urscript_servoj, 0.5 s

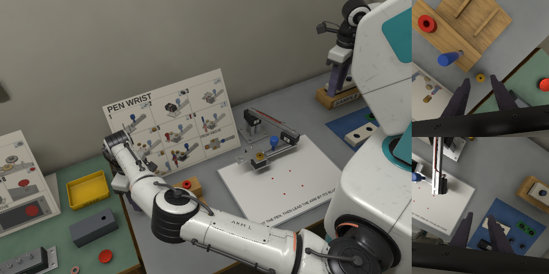R joints 142 66 -122 114 -65 97 42, 371 -323 224, 0 1 -100, 3 -100 -1, 36. L joints 98 30 -117 46 111 -80 44, 618 333 53, -1 0 -100, -52 85 1, 48. Torso joints 306. Base. Camera 32 523 888, 54 -44 -71, -69 -72 -8
servoj([2.4800, 1.1572, -2.1250, 1.9934, -1.1393, 1.6975, 0.7413]) # right
rq_move(184) # right
servoj([1.7166, 0.5155, -2.0430, 0.7982, 1.9460, -1.3887, 0.7631]) # left
rq_move(159) # left
set_torso([0.306])
set_base([0.000, 0.000, 0.0000])

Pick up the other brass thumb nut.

servoj([2.4583, 1.1869, -2.1148, 1.9976, -1.1688, 1.7165, 0.5738]) # right
servoj([1.7116, 0.5127, -2.0413, 0.7927, 1.9455, -1.3874, 0.7625]) # left
